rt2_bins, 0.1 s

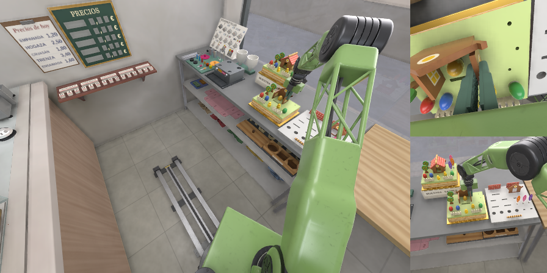R 1035 135 82, 0 0 -100, -45 -89 0, 5. Camera 6 230 761, 54 29 -79, 47 -88 0

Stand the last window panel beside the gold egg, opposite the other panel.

0 128 128 125 128 128 128 246
